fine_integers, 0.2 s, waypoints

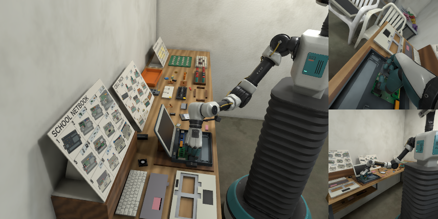R 565 -315 20, 0 -1 -100, 87 50 0, 11, tips 18 28 107, 18 66 108, 7 43 74, -10 40 66, -21 39 60. Base. Camera 1413 113 810, -70 -51 -50, -61 79 3
56513,-31524,1955,15680,27192,-68,1105,1759,2834,10746,1756,6561,10823,650,4317,7404,-953,4024,6579,-2149,3899,5979,0,0,0

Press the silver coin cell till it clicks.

56645,-31549,3098,15794,27242,-10,1200,1637,2779,10949,1757,6561,10818,650,4322,7419,-954,4023,6496,-2110,3908,5919,25,-6,0
